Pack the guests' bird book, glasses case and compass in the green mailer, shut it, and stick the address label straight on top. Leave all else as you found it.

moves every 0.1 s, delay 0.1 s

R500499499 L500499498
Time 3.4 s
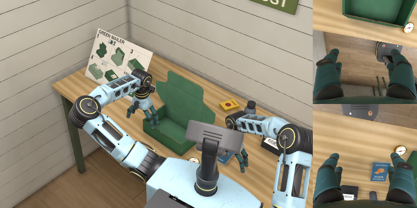C540 R577785496500600500417500556112t519434631i519566631m481566631r481434631e605694435 L487768542500600500583500444112t519566631i519434631m481434631r481566631e440705481

L500500497
L502505494498498499500e495510503
R500500498 L505514487496496498500e489524506
L512524479493495496500e484541511
L523531471491496496500e483558517
L538533466491498497500e490568526
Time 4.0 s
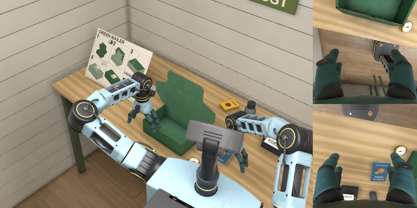C540 R577785496500600500417500556112t519434631i519566631m481566631r481434631e605694435 L489774536504600494585494448112t519566631i519434631m481434631r481566631e436715484

L553529464493501499500e502576537
L564520464498505501500
L568509466503508502500e529563547
L565499470508509503500e538549545
L555493474510508503500e538532538
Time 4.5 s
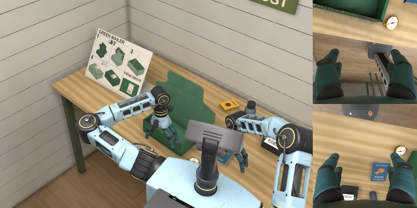C540 R577785496500600500417500556112t519434631i519566631m481566631r481434631e605694435 L512782523502600491582493443112t519566631i519434631m481434631r481566631e442742499

L541491481510507502500e533518529
L525493488
L512496493
R500499499
hold
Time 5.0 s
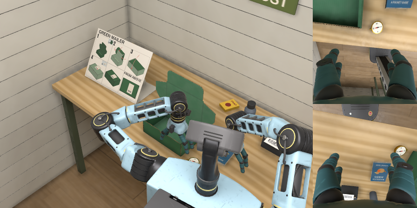C540 R577785496500600500417500556112t519434631i519566631m481566631r481434631e605694435 L523780518500600500579500438112t519566631i519434631m481434631r481566631e451746507

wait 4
L500499498
hold
hold
R521501488 L520501507t500497501i500504502m500505502r500495502
R542502478 L540504516t500488504i500519505m500519505r500481505e540512524
R561503469 L557506522t500495502i500508503m500508503r500492503e557505531
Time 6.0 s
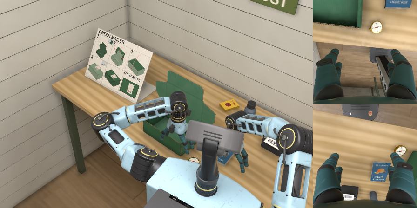C540 R579785495500600500417500556112t519434631i519566631m481566631r481434631e609693432 L525780519500600499579499438112t519565632i519436632m481436632r481564632e456749510

R568503466 L564507525t500486503i500522504m500522504r500478504e560495529
R568503464 L565507526t500505498i500492497m500492497r500508497e560494524
R563502465e539498466 L563508526502500500500t500496501i500507501m500507501r500493501e560493519
R545501474e530500475 L562514523t500509497i500487496m500487496r500513496e559494514
R525501485 L561522519t500496500i500505500m500505500r500495500
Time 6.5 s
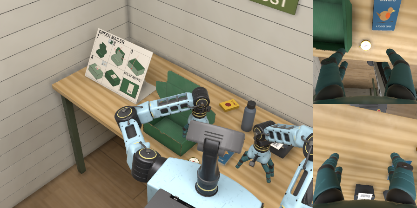C540 R605786482499600500417499556112t519434631i519566631m481566631r481434631e624690418 L550783529499600498579500438094t519557634i519447635m481447635r481553635e480747519

L557533512t500489501i500517501m500517501r500483501
L551542505t500485502i500523502m500522502r500478502
L542551496t500508497i500488496m500487496r500513496
L535553491
L523540490502500499500t500514497
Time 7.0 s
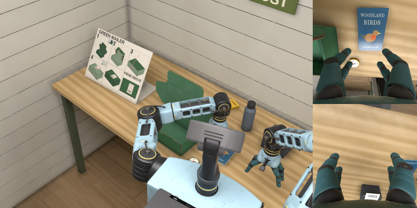C540 R609787480500600500417500556112t519434631i519566631m481566631r481434631e626690417 L571798533498600499579501438084t519554633i519453635m481453635r481547635e498752519

L512523493m500490497r500510497
hold
Li500498500
hold
hold
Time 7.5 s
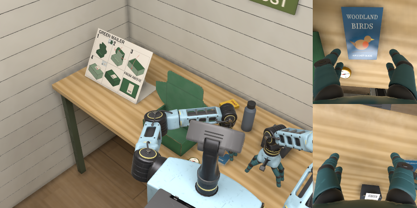C540 R609787480500600500417500556112t519434631i519566631m481566631r481434631e626690417 L576807531499600500579501438110t519563631i519437631m481437631r481563631e500754519

hold
hold
R500499498
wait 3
L507507514
L514515526500501499500
L515524529
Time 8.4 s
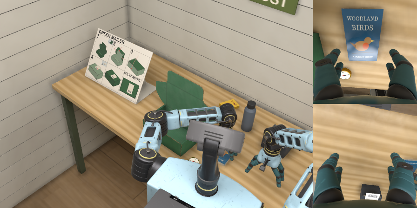C540 R609787479500600500417500556112t519434631i519566631m481566631r481434631e626690417 L577808534499600500579501438110t519563631i519437631m481437631r481563631e503754518

L512527521
L506525511
L502520504
L500513501
hold
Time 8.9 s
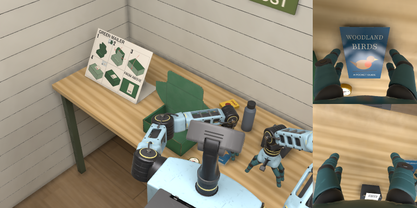C540 R609787479500600500417500556112t519434631i519566631m481566631r481434631e626690417 L580818540500600500578500438110t519563631i519437631m481437631r481563631e507757516

hold
hold
hold
L500501499t500495500i500505500m500506500r500494500
L500502500
hold
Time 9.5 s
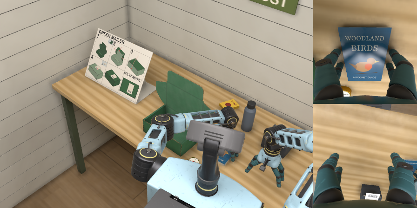C540 R609787479500600500417500556112t519434631i519566631m481566631r481434631e626690417 L581819540500600500578500438103t519559631i519440631m481441631r481559631e508758516

L500502500t500496500i500504500m500505500r500495500
Lt500495500i500505500m500505500r500495500
Li500505500m500506500r500494500
Lt500495500i500505500m500506500r500494500
Lt500495500i500505500m500501500r500499500
Lt500495500i500506500
Lt500494501i500509502m500511502r500490502
Lt500484502i500526502m500528501r500472501
L499499499t500473500i500541498m500544496r500456496
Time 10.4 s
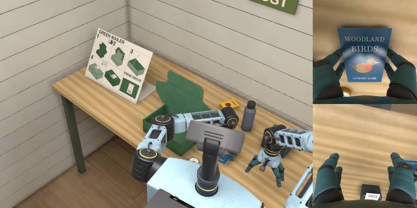C540 R609787479500600500417500556112t519434631i519566631m481566631r481434631e626690417 L581819540500600500578500438091t519553631i519446631m481446631r481554631e508758516

L499494499t500470499i500546495m500548494r500453494
L499486499500499500500r500453493
L497470495500497500500
L493456489500494500500m500547493r500454493
L483450475500488500500
L474453462500480500500
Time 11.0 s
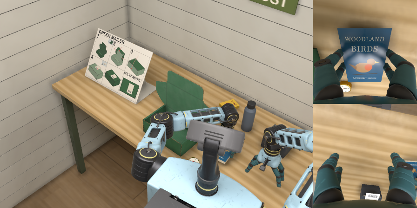C540 R609787479500600500417500556112t519434631i519566631m481566631r481434631e626690417 L580810538500600500581500441088t519551631i519447631m481447631r481552631e504754518

L466459452500475501500
L462463448499471501500
L457465451499467501500
L453467460499464501500
L448474484499461501500
